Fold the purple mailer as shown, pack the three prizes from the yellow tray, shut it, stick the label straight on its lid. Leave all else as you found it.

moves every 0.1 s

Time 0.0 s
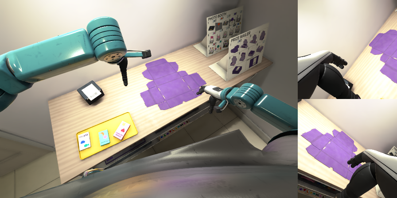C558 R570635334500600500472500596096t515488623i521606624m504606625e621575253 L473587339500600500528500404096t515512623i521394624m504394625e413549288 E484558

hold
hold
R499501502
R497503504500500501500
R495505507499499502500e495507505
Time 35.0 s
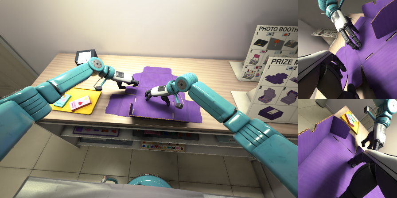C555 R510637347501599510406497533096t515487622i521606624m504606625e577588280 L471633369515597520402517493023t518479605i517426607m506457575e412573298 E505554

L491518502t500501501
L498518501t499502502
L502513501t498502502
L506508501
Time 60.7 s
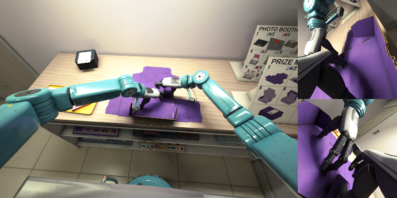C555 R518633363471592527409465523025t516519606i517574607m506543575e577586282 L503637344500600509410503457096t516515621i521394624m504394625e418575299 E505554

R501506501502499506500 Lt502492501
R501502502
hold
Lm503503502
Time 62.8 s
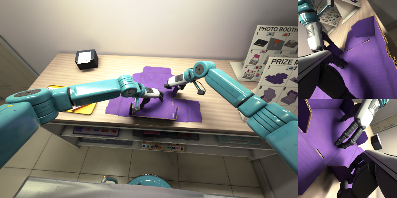C555 R535633366511594533401507513014t517527607i517567608m506543574e584577287 L503637344500600509410504457096t516515621i521394624m504394625e418575299 E505554

Rt501505500i501495500 Lm502501501
Ri501495500
Ri500495500 Lt500489502m502500501
Ri500495500
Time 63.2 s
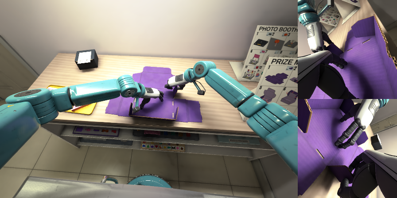C555 R535633366511594533401507513007t518531607i518562608m506543574e584577287 L503637344500600509410504456096t516515621i521394624m504394625e418575299 E505554

Rt500502499i500495500
Rt500503500i501495500 Lt500490502
Rt500504500i501495500 Lt500491502
Ri501495500
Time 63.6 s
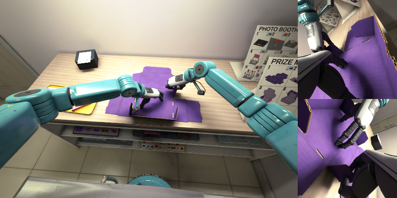C555 R535633366511594533401507513001t518534607i519556608m506543574e584577287 L503637344500600509410503457096t516515621i521394624m504394625e418575299 E505554

Rt500498500i500495500 Lt499491502
Rt500502498i500498498m500500499
Rt501510494i501493494m500500497
Rt502517490i503487490m500500497
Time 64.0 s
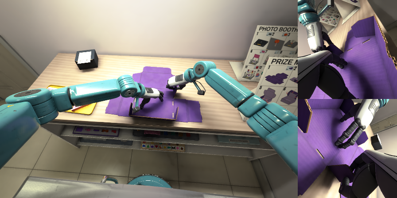C555 R535633366511594533401507513000t518534606i519552607m506544574e584577287 L503637344500600509410504456096t516515621i521394624m504394625e418575299 E505554

Rt503519488i504486489m500500497 Lt499491501
Ri503486490m500500497 Lm502500500
Rt503520488i504484489m500500497 Lt499492501
Rm500500497
Rm500500497
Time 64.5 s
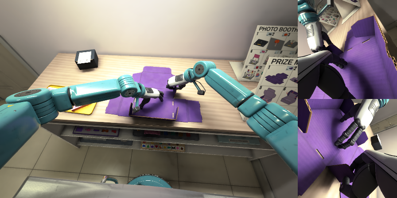C555 R534633366510594533401507513000t518536606i519551606m506545569e584577287 L503637344499600509410503456096t516515621i521394624m504393625e418575299 E505554

hold
R501500500t503520487i504484488m500500497 Lt499492502
R501497496 Lt499491502
R500492489 Lm502501501
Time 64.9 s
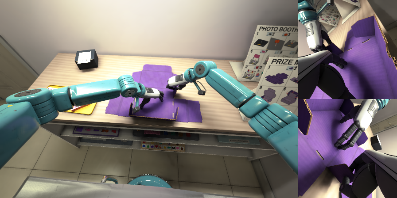C555 R535631365511594533401507513000t518536606i519550606m506546567e585577286 L503637343499600509410503456096t516516621i521394624m504394625e418575299 E505554

R498489481m500500497
R497491477 Lt499490502m501500502
R496495476 Lm499500502
R496501475t502523485i504481485m500499498
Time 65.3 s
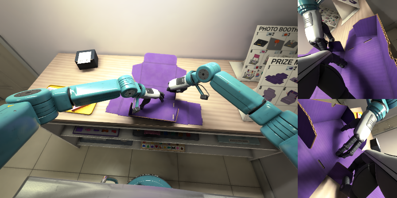C555 R534628356511593534401507513000t518537607i519550607m507546564e592579282 L503637343500600508410504458096t515515621i521394624m507393625e418575299 E505554

R497506476 L496517499t500490502
R498509482 L495509499500499500500
R498510490 L493497497500497499500m497502501
R498511493 L492482496500495498500t501492502m497504501
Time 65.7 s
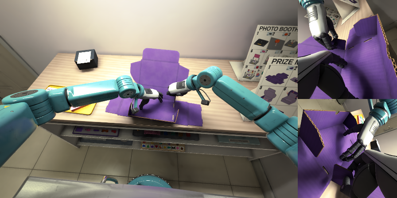C555 R533628350510594534401506514000t516537606i519551608m507545563e596580277 L501635341500600508411503455096t515507623i521394624m505393626e416574298 E505554

R499513491 L491465495501493498500t501498501m498502500
R499516488 L484456494501489499500t500504500m499500499
R499518487 L478457494500486499500t500506500m500499499e474484496
R500517489 L474466495499485498500
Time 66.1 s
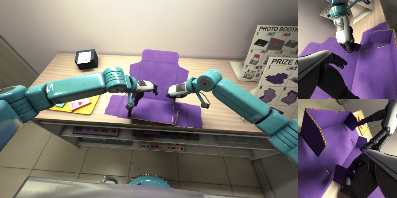C555 R532629347510593534401506514000t516537606i520551608m507545562e597581276 L494617339500600509420506441096t515511623i521394624m504394626e407570297 E505554

R500518489 L473477497498486497500
L473485498497487495500
L473489499496488493500
L473491501494488491500
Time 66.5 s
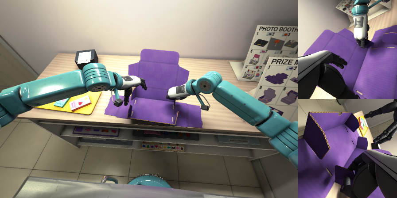C555 R532630346510593534401506514000t516537606i520551608m507545562e597582275 L484611337506600506431509428096t515512623i521394624m504394625e396567291 E505554

L472494502493489489500
L471496503492490487500
L474498503493492487500
L485500503496495492500
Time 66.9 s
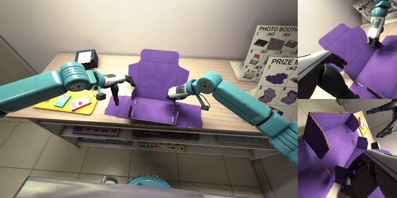C555 R532630346510593534401506514000t516537606i520551608m507545562e597582275 L472608338525597498446512417096t515512623i521394624m504394625e385565282 E505554

hold
hold
L501501501
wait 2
L501500501
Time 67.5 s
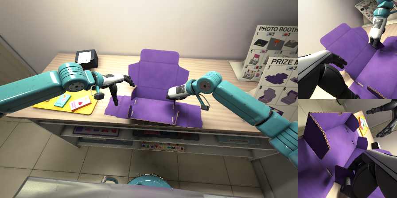C555 R532630346510593534401506514000t516537606i520551608m507545562e597582275 L472609338526597497446512417096t515512623i521394624m504394625e384564281 E505554

hold
L501501501
hold
hold
R500516493501499499500 L487504499497496498500t501497501i500509502m500504500
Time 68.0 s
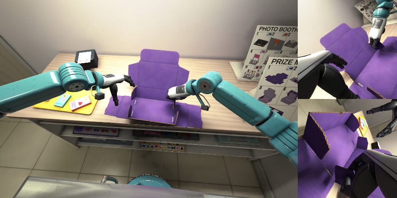C555 R532630346510593535401506514000t516537606i520551608m507545562e597582275 L472609337526597497447512416096t515512623i521395624m504394625e384564281 E505554

R499516489503499498500 L475506496495493495500t501491502i500510502m500510500
R498518486503500498500 L470506495495491493500t500489501i500508501m500512500
R498518488503500499500 L470507495495491493500t500495500i500504500m500505500
R499518490503499499500 L471508496495491494500t500497500i500502500m500503500
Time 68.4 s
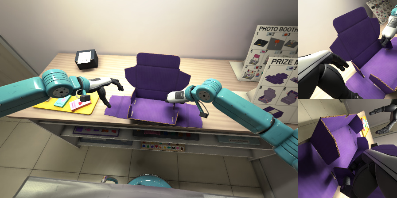C555 R531632342511590541401506514000t516537606i519551608m507545561e599584271 L459611335536593494459510409083t515502625i521405626m504404625e376561272 E505554

R500517492502499499500 L473507496495491494500t500498500i500502500m500502500
R500515494 L482504498t500488501i500508501m500505500
L493502500499498499500t500498500i500501500m500501500
Lt500502500i500498500
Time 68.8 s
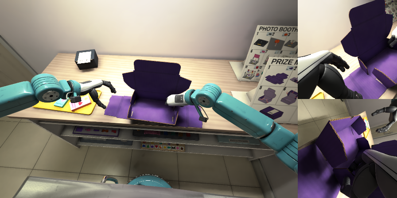C555 R531633340512589544401506514000t516537606i519551608m507546561e600585268 L453612334540591494466509406073t515496625i521409626m504407625e372558266 E505554

Lt500505499i500496499
hold
R501509500 L500502498499498500500t500497500i500503500m500505500
R501506500 L499503492499495499500t500495500i500505500
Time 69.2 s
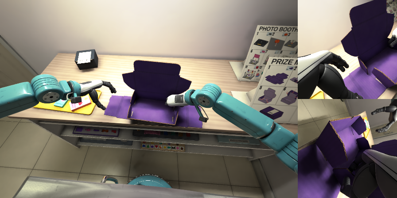C555 R531633340512589544401506514000t516537606i519551608m507546561e600585268 L453613333540591494468508406075t515499625i521408626m504409625e372558266 E505554

R502505500499500502500 L495505488499493499500t500495500i500505500m500505500
R502504500499500504500 L489508487498492498500t500499500i500499500m500500499
R503505500500500506500 L483512488498493497500t500491500i500505500m500504499
R503505500500500507500 L476516490498494496500t500499500i500502500m500501500
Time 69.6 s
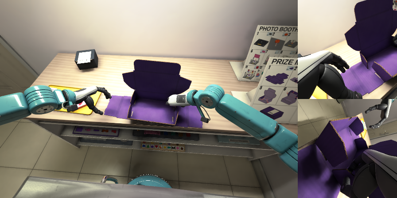C555 R532633340506590544401500514000t516537607i520550609m506546561e602585267 L448616327544590496478507403065t515492625i521412626m504413625e369555260 E505554

R504505499500500509500 L468521494497494496500t500492500i500506500m500503500
R505506499501499511500 L460525496497495495500t500503500i500499500m500499501
R504506499501500510500 L464520498498497496500i500499500
L480510500499498498500m500499500
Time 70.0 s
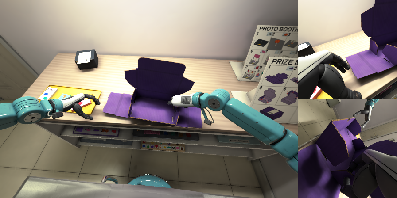C555 R533633339495589546402487514000t516537607i520550609m506546561e605585263 L435624325550587496484505401064t515492625i521413626m504413626e367550254 E505554

hold
hold
hold
L503513500499500500500
L507526500498500500500
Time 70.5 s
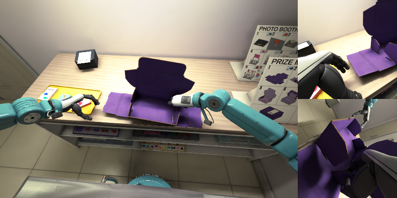C555 R533633339494589546402486514000t516537607i520550609m506546561e605585262 L434626326550587496485504401066t515494625i521413626m504413625e367551254 E505554

L512528499497501499500
L516521499498501498500
L519511498499500494500
R500506500499500499500 L521501497500500490500
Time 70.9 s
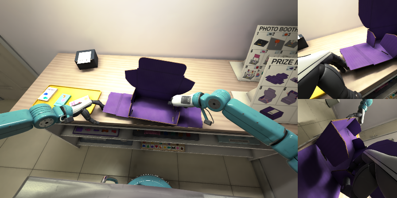C555 R533633339494589546402486514000t516537607i520550609m506546561e605585262 L440635325554584493485502401066t515494625i520413625m504413625e370559257 E505554

R498505500498499497500 L519488497504501488500
R495506499498499494500 L517479497509502489500
R494506499498499492500 L516478497510501493500i502498500
R494506499498499492500 L516480496509500496500i502498500
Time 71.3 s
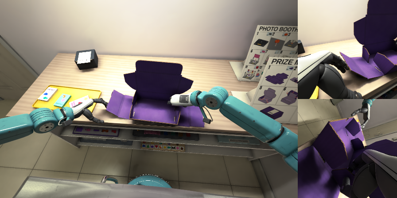C555 R533633340500589545401493514000t516536607i520549609m506546562e603585265 L445629324564577500485512402066t515494625i520414625m504413625e369561253 E505554

R495507498498500492500 L520482495509498500500e506527473
R495507498498500492500 L524485495510495503500i502499500e515541466
R496507498498499494500 L523488496509492506500e525550463
L521490497507490508500e532550467
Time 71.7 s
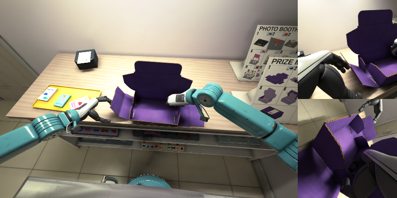C555 R532633340511590543401505514000t517536607i519550609m507545562e601585268 L455622322562577515491526404067t515494625i522413625m504413625e375577239 E505554

R499506499t505524483 L521491497505489510500e537546475
R499506499499500499500 L521492497504489512500i500499500e542543482
R500507499 L521494497503488513500e546540488
L521495498502487512500e549537493
